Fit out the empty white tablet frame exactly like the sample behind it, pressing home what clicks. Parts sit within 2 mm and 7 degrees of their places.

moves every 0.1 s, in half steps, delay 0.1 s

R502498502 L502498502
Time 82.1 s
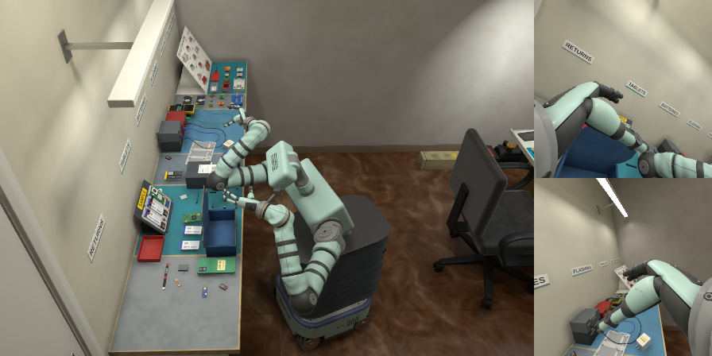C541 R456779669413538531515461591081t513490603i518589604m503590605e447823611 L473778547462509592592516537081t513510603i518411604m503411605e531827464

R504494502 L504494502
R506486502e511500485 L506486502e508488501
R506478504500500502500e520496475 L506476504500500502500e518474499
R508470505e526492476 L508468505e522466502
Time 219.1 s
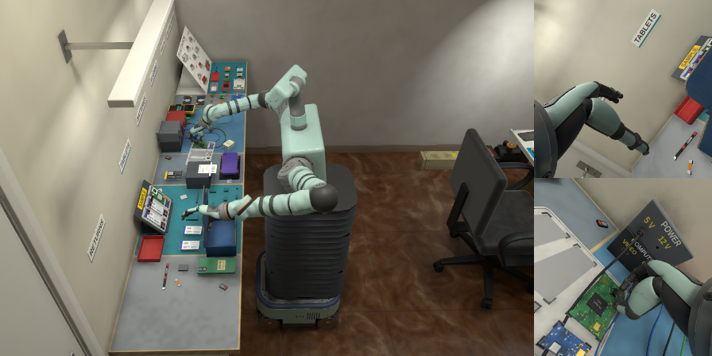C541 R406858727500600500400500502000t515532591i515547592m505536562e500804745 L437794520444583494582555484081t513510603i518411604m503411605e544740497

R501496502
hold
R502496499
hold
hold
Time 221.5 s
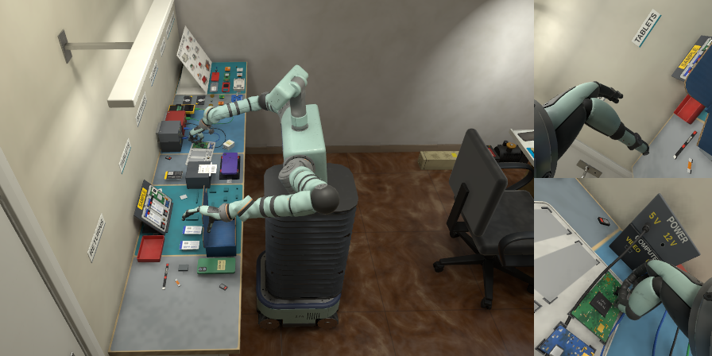C541 R406861727499600500400499502000t514535588i516544589m506537556e499806744 L437794520444583494582555484081t513510603i518411604m503411605e544740497

R504488503t502508496i501492497m500500498
R504480503t502506497i501495498
R503472501t500497502i499504502m500500508
R504472503
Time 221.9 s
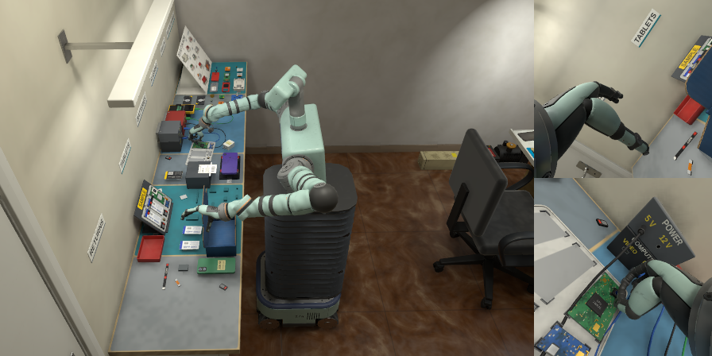C541 R406858727500600500400500502000t514535589i517544590m506536556e500804746 L437793520444583494582555484081t513510603i518411604m503411605e544740497

R504474507
R501484506
R500492504
hold
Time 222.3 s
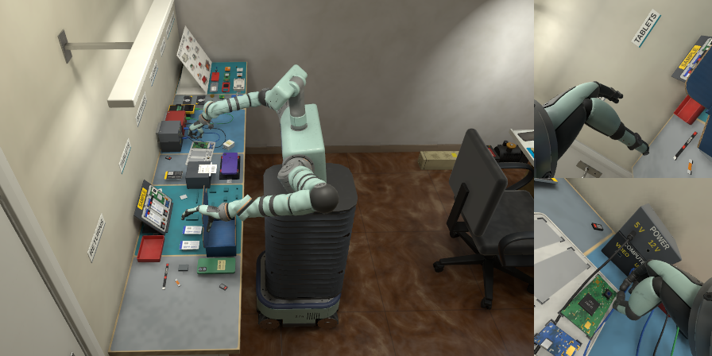C541 R406855729500600500400500502000t514532591i516547592m506536562e500802746 L437794520444583494582555484081t513510603i518411604m503411605e544740497

hold
hold
R503478496
R502456490503502501500
R498438476504506500500 L502498499
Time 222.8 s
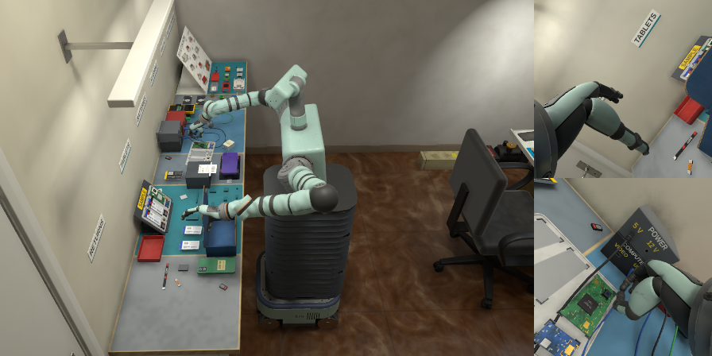C541 R406851728500600500400500503000t514532591i516547592m506537562e500800747 L437793520444583494582555484081t513510603i518411604m503411605e544740497

R493430461504512500500
R486436444504520500500
R478446434505528502500
R473462433505534502500
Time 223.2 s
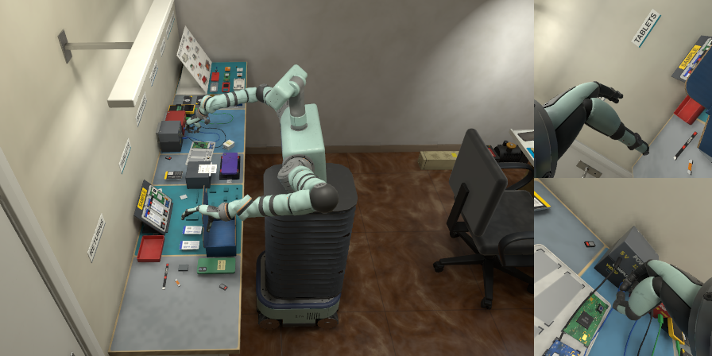C541 R403838718500600504401499515000t514532591i516547592m506537562e492797744 L437793520444583494582555484081t513510603i518411604m503411605e544740497

R469478435505536502500
R467490438504536503500
R464500446502534504500
R461508453502534504500
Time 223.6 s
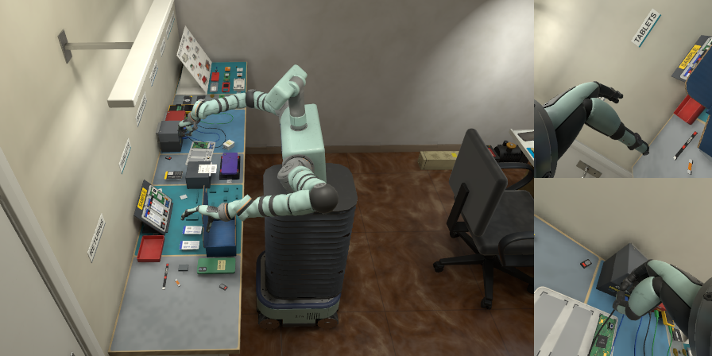C541 R396835705500600507409497541000t514532591i516547592m506537562e477801733 L437794520444583494582555484081t513510603i518411604m503411605e544740497

R458516459499536503500
R454526470497536504500
R452536478497534504500
R450542491495534503500
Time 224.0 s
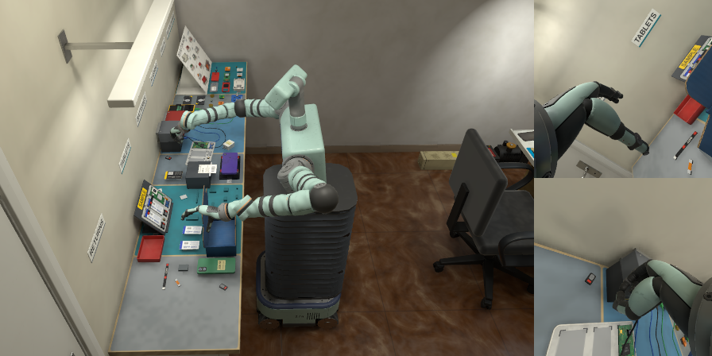C541 R387838697500600507421496561000t514532591i516547592m506537562e468804721 L437794520444583494582555484081t513510603i518411604m503411605e544740497

R449546502492534502500
R457546512494530501500
R466542516495524503500
R479530516496516502500
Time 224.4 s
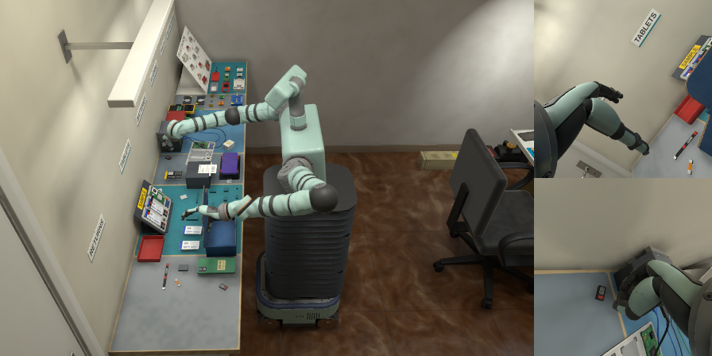C541 R375849696501600502439499579000t514532591i516547592m506537562e459804706 L437794520444583494582555484081t513510603i518411604m503411605e545740497

R491516514496508502500
R497508511499504503500
R499504507499504503500
hold
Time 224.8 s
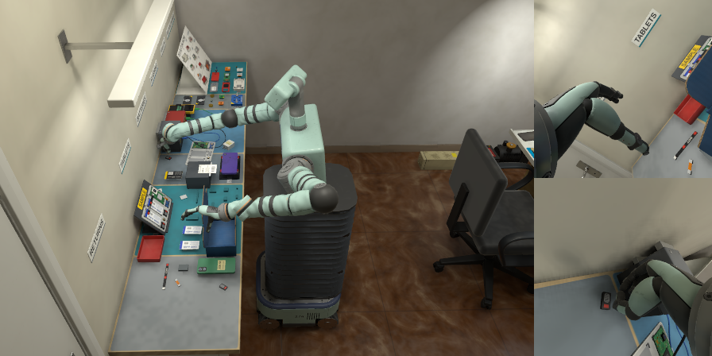C541 R372854698500600501446500584000t514532591i516547592m506537562e457803700 L437794520444583494582555484081t513510603i518411604m503411605e545740497

R502500504
hold
hold
hold
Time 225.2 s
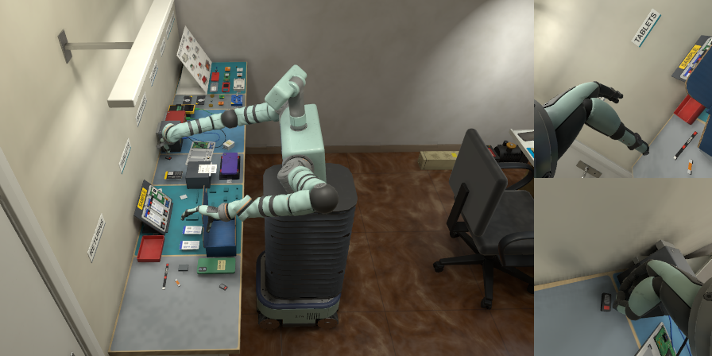C541 R372854699500600500447500585000t514532591i516547592m506537562e457803700 L437794520444583494582555484081t513510603i518411604m503411605e545740497

hold
hold
R504498503
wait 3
R508514494
R510530485
R508530489
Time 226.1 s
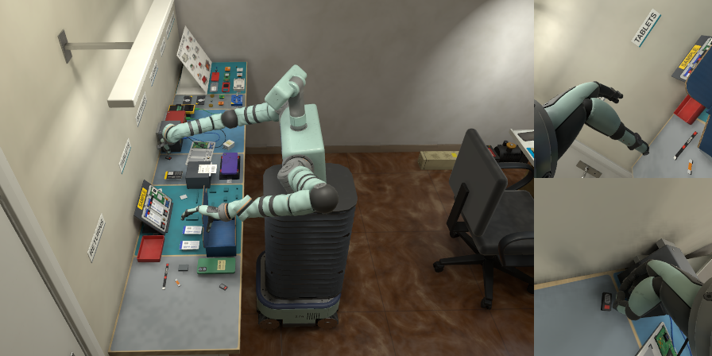C541 R372857698500600500447500585000t514532591i516547592m506537562e457805699 L437794520444583494582555484081t513510603i518411604m503411605e545740497

R504522500
R503516501499500498500
R504510503
R507504505
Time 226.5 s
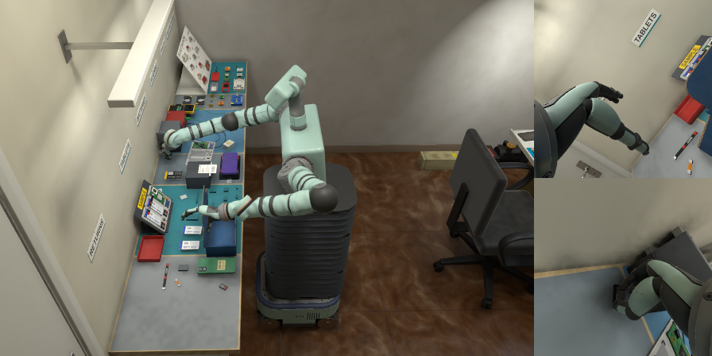C541 R373862697500600500447500585000t514532591i516547592m506537562e457806697 L437794520444583494582555484081t513510603i518411604m503411605e545740497

R510502510
R512502514
R512502514
R512502514t501499500
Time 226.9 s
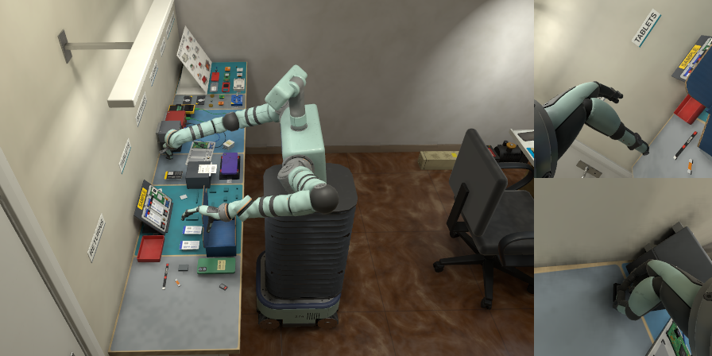C541 R374862699500600500447500585000t514532590i516546591m506537562e459807700 L437794520444583494582555484081t513510603i518411604m503411605e544740497

R511500512i500501501
R508496507i499501502
R505490504t500499501
R504478503i499501502
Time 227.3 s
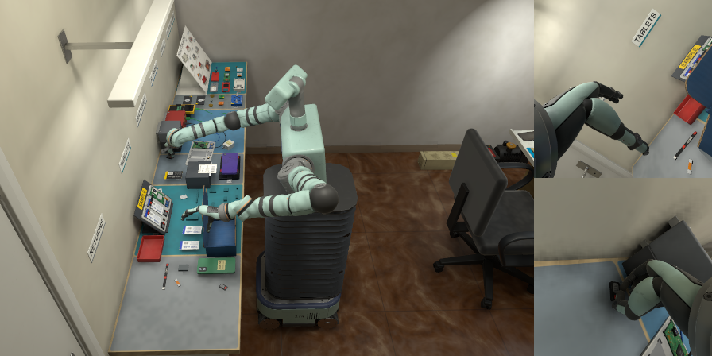C541 R376862700500600500447500585000t515532590i516546591m506537562e460808702 L437794520444583494582555484081t513510603i518411604m503411605e544740497

R504468500t499500500i500501500
R504468500i500500499
R504474500t500501500
R504480500
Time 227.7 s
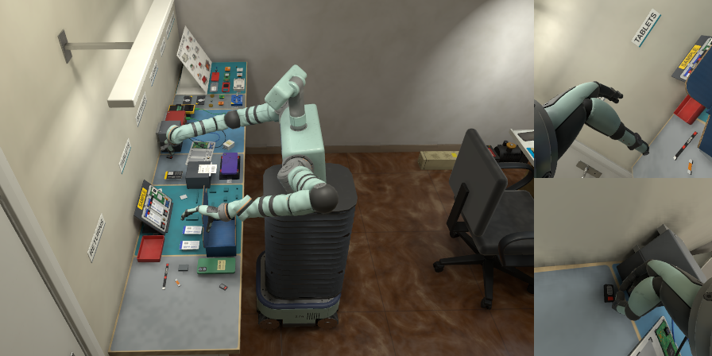C541 R376857700501600500447500585000t514531590i515548592m506537562e460807704 L437794520444583494582555484081t513510603i518411604m503411605e545740497

R503486501e496490502
Re496492502
R501494502
hold
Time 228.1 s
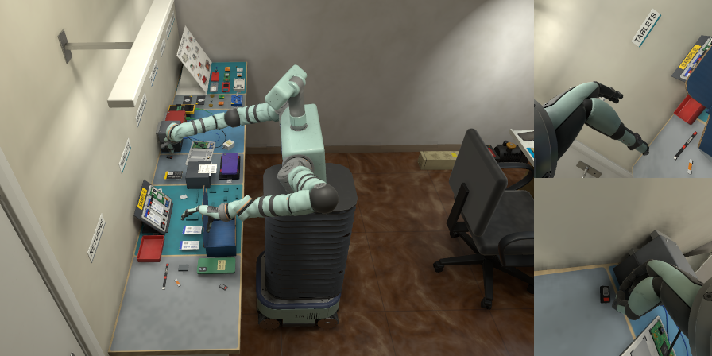C541 R376855700501600500447500585000t515532591i515547592m506537562e460806705 L437794520444583494582555484081t513510603i518411604m503411605e545740497

hold
hold
R506494490501490502500t500494500i500505500
R507492483502478504500t500488501i499511500
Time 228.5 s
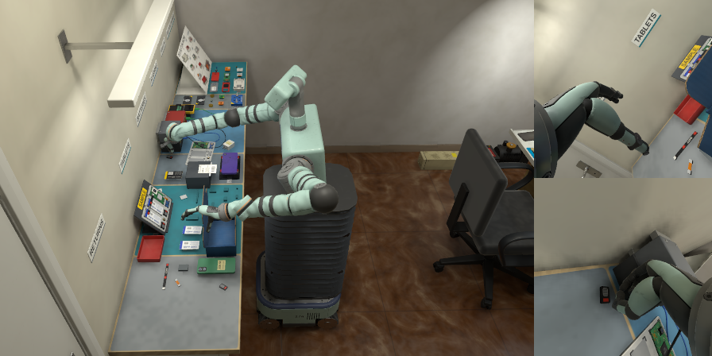C541 R376854700500600500446500584000t515532591i515547592m506537562e460806706 L437794520444583494582555484081t513510603i518411604m503411605e545740497

R504492486503470501500t499484501i498515500
R503492496503464501500t498487500i498513500
R499492503501462502500
R499492507500464500500
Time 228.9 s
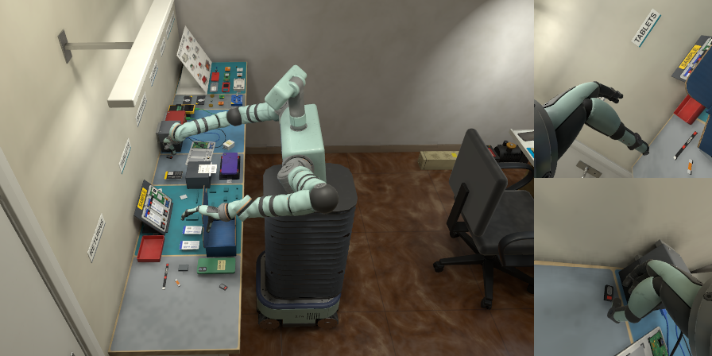C541 R376853697499600502430498571019t514518591i514562592m506537562e462807711 L437794520444583494582555484081t513510603i518411604m503411605e545740497

R498494510499464498500
R495496512497462499500
R496500514497466499500
R498504513499472498500
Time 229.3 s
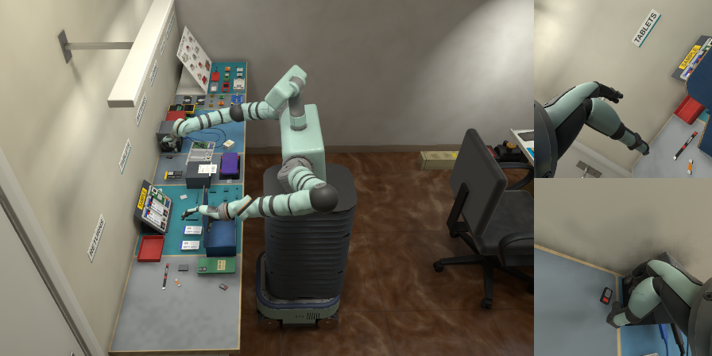C541 R375852699499600501411499545024t513514591i513565592m506537562e466805718 L437794520444583494582555484081t513510603i518411604m503411605e545740497

R498506508499482498500
R499506507498490501500
R502504504498494501500
R503502501
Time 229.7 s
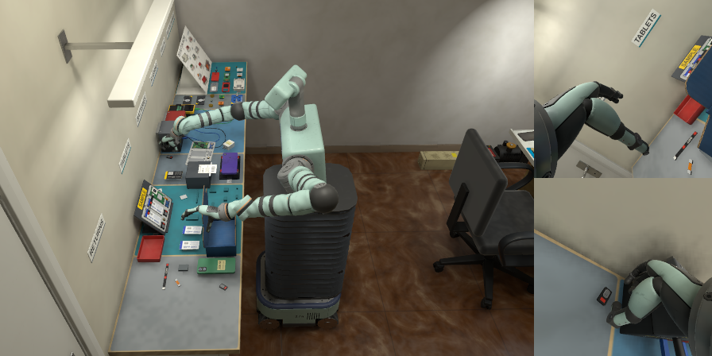C541 R374854701500600500406500534024t513514591i513565592m506537562e467805719 L437794520444583494582555484081t513510603i518411604m503411605e545740497

R503500501
R503500501500500500500
hold
hold
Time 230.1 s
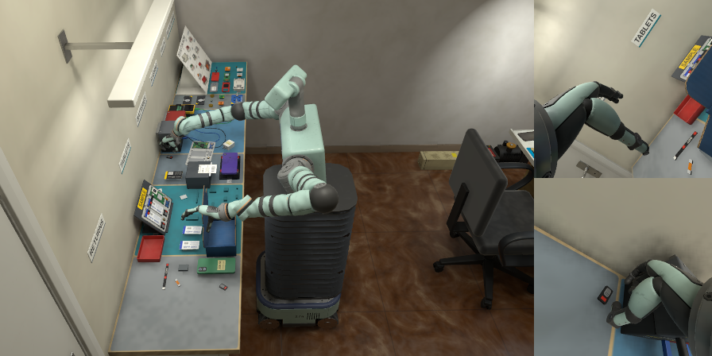C541 R375855701500600500406500533024t513514591i513565592m506537562e467805719 L437794520444583494582555484081t513510603i518411604m503411605e545740497

hold
R501506497
R501518493500498500500
R501522493
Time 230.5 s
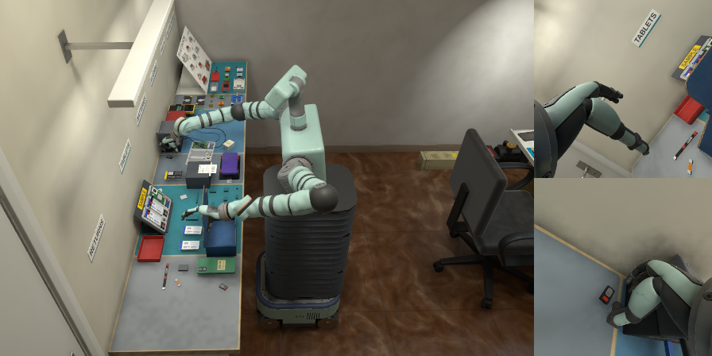C541 R374857701500600500406500533024t513514591i513565592m506537562e467806719 L437794520444583494582555484081t513510603i518411604m503411605e545740497

R499520494
R501516497
R502510499
R503508501
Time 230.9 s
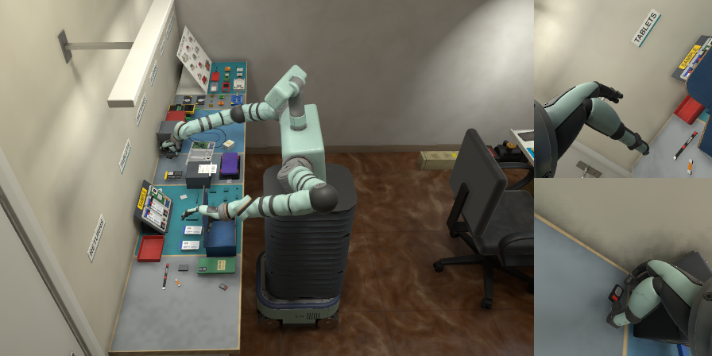C541 R374861699500600500405500532024t513514591i513565592m506537562e466808716 L437794520444583494582555484081t513510603i518411604m503411605e545740497

R503504501
hold
R502498499
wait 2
Rt501503500i501497500
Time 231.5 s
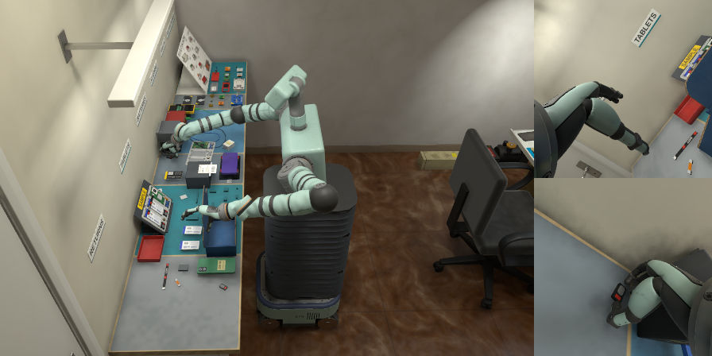C541 R374863699500600500405500532024t513514591i513565592m506537562e466808716 L437794520444583494582555484081t513510603i518411604m503411605e545740497

Rt501505500i501495500
Ri501495500
Ri500495500
Ri500495500
Rt500502500i500495500
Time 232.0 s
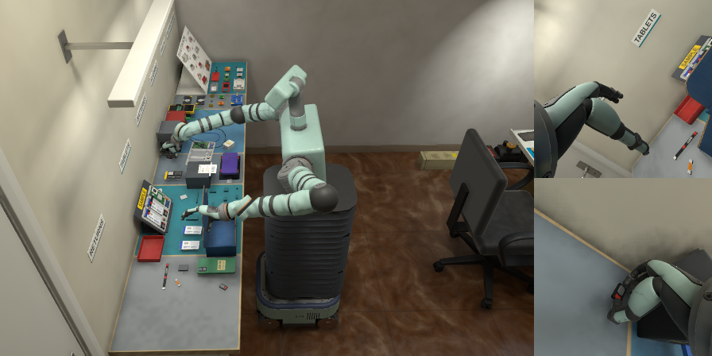C541 R374863699500600500405500532016t514519591i514559592m506537562e466808716 L437794520444583494582555484081t513510603i518411604m503411605e545740497

Rt500498499i500499499
R503498501t500501498i501497498m500500499
R503498501t500503498m500500497
R503492501t500504499i500496499
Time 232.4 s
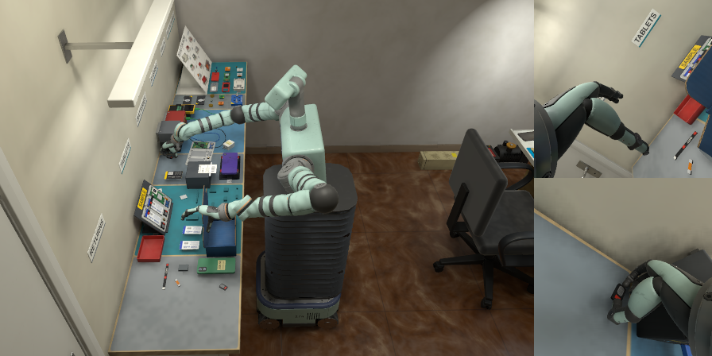C541 R374863699500600500405500532016t514518590i514557591m506537562e466808716 L437794520444583494582555484081t513510603i518411604m503411605e545740497

R503486501t500504499i500495498m500500497
R503480501i501494498m500500497
R501478502e496486505
R501478502m500500497
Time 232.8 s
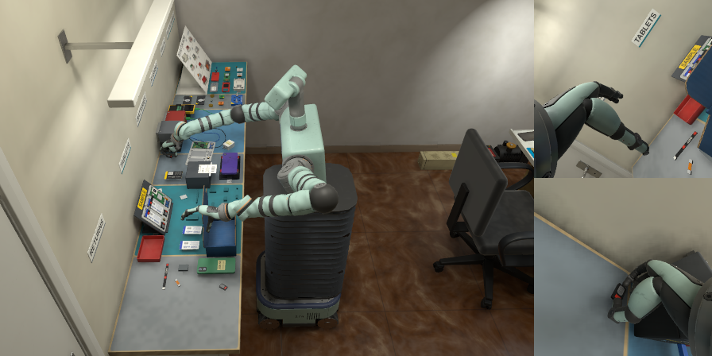C541 R374860699500600500405500532015t514520591i514558592m506537558e466807717 L437794520444583494582555484081t513510603i518411604m503411605e545740497

R503476501
R503476501
R503478501m500500498
R503486501
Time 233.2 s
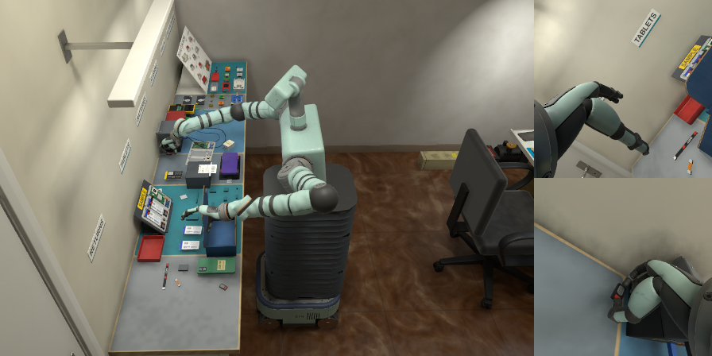C541 R374856699500600500405500532015t514520591i514557592m506537555e466805718 L437794520444583494582555484081t513510603i518411604m503411605e545740497

hold
Rm500501498
hold
R503496501
R506488499500496500500
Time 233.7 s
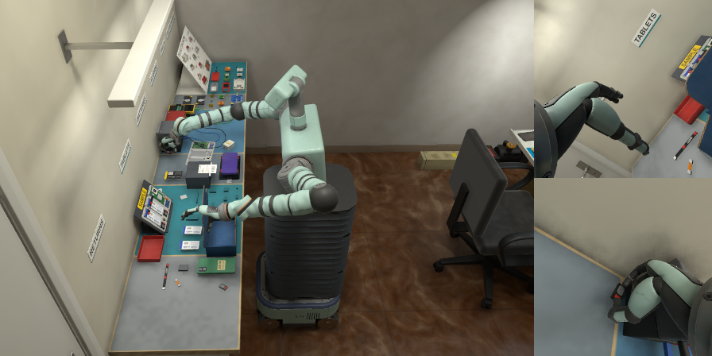C541 R374855699500600500405500532015t514520591i514557592m506538553e466805719 L437794520444583494582555484081t513510603i518411604m503411605e545740497

R512480496500492500500
R516480496500484500500
R520484496500476500500
R528484497500470500500
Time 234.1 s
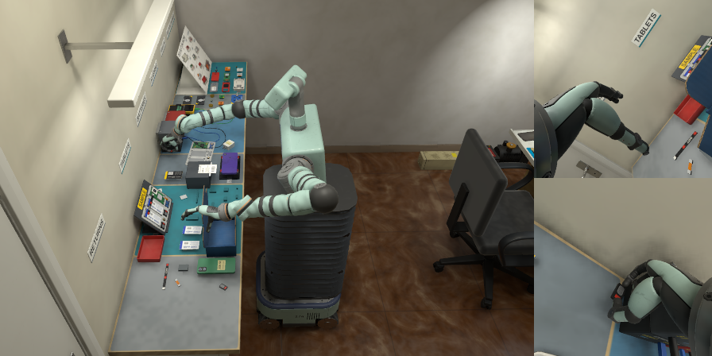C541 R377851698500600501402500520015t514520591i514557592m506538552e469803723 L437794520444583494582555484081t513510603i518411604m503411605e545740497

R532486496500468500500
R535488497498466501500
R536488499497464499500
R538488498499464498500
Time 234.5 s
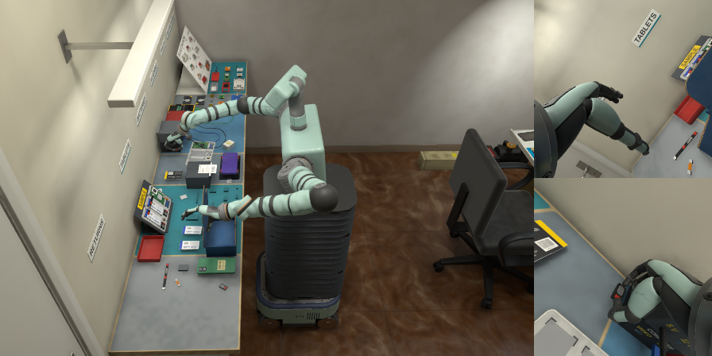C541 R384849698500600500400500494015t514520591i514557592m506538552e475802730 L437794520444583494582555484081t513510603i518411604m503411605e545740497

R538490498499464498500
R538492500499464498500
R539492502500464500500
R539492502500464500500
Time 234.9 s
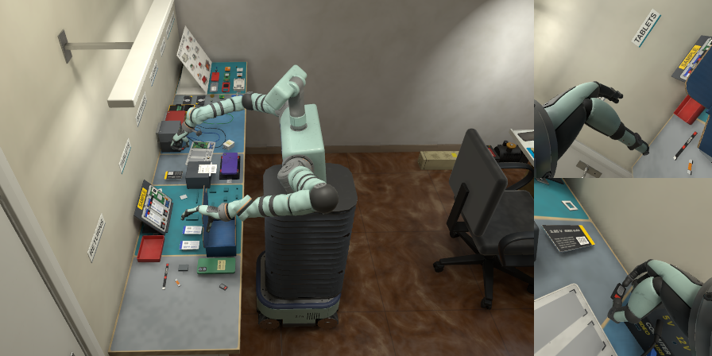C541 R392848697500600501404500470015t514520591i514557592m506538552e479800735 L437794520444583494582555484081t513510603i518411604m503411605e545740497

R539494502499464498500
R540496503498464496500
R540494503499464498500
R541496505499464498500
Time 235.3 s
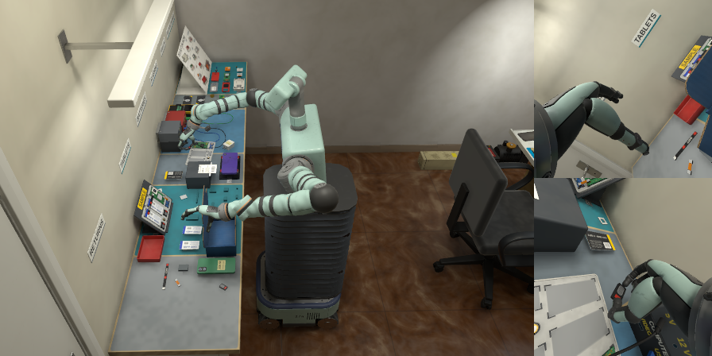C541 R401847698501600500418501442015t514520591i514557592m506538552e486798741 L437794520444583494582555484081t513510603i518411604m503411605e544740497

R541498505499464498500
R541498505499464498500
R540500508499464498500
R541502510499464498500
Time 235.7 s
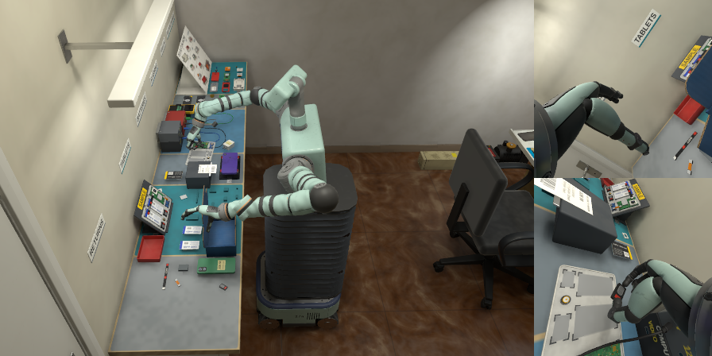C541 R409847699501600500435501424015t514520591i514557592m506538552e489798743 L437794520444583494582555484081t513510603i518411604m503411605e544740497

R540504510498464496500
R538506511498464496500
R539512513499464498500
R535516515499464498500
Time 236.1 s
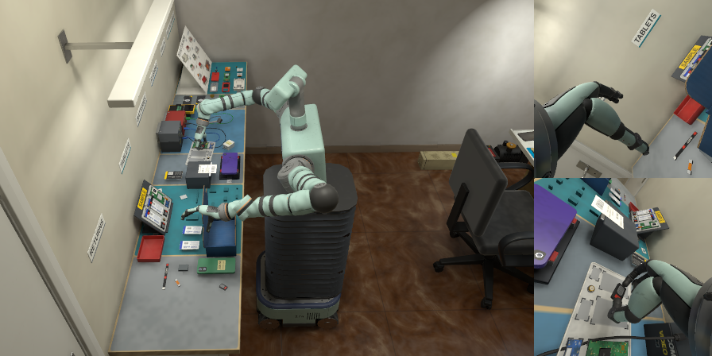C541 R419849701503600499461501408015t514520591i514557592m506538552e493799745 L437794520444583494582555484081t513510603i518411604m503411605e544740497

R531522515499466498500
R524526515499468498500
R517530516499474498500
R510524510499482498500
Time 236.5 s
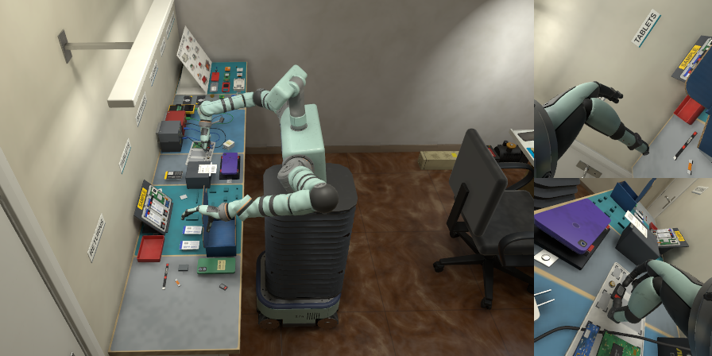C541 R424855705504600499484500401015t514520591i514557592m506538552e493802743 L437794520444583494582555484081t513510603i518411604m503411605e544740497

R504516507502490499500
R502510504502496499500
R501504502500498500500
R501500502500498500500
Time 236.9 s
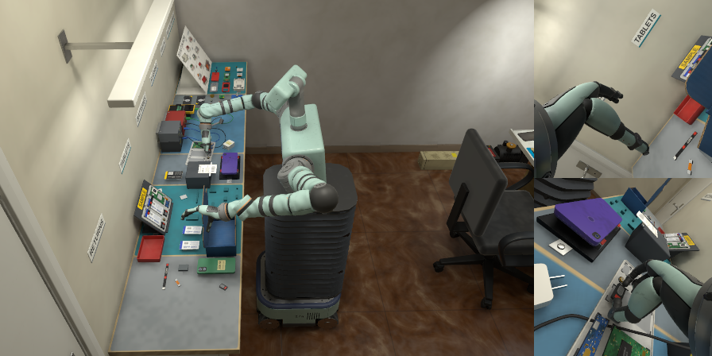C541 R424859706505600499490500401015t514520591i514557592m506538552e492804742 L437794520444583494582555484081t513510603i518411604m503411605e544740497

R503500501
hold
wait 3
R500496500
R499496498
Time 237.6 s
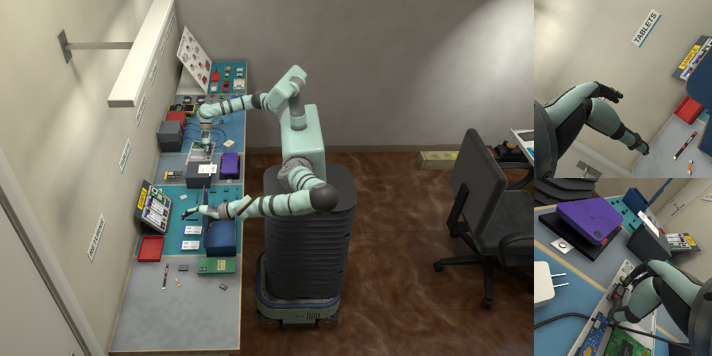C541 R424859706505600500490500400015t514520591i514557592m506538552e492804742 L437794520444583494582555484081t513510603i518411604m503411605e544740497

hold
hold
hold
R503502496
R502506495499498503500
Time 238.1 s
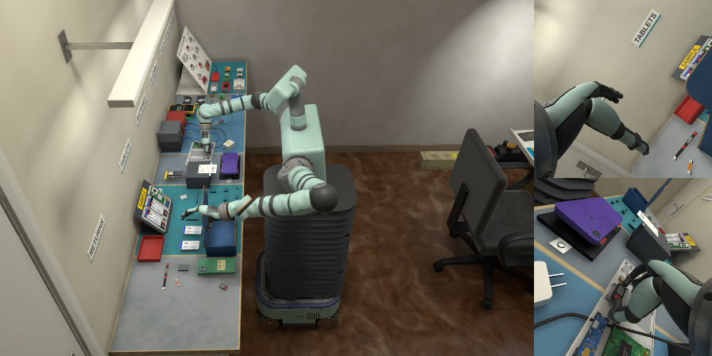C541 R424859706505600500490500400015t514520591i514557592m506538552e491804742 L437794520444583494582555484081t513510603i518411604m503411605e544740497

R501506497
R500504500
R502504499
R502502499
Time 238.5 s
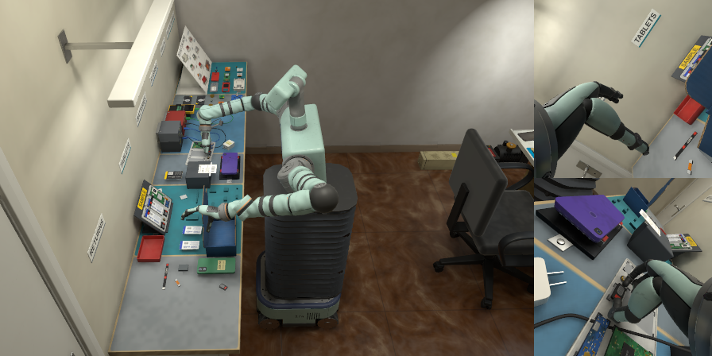C541 R424861705504600499491500400015t514520591i514557592m506538552e491806741 L437794520444583494582555484081t513510603i518411604m503411605e544740497

hold
hold
R504500503
hold
hold
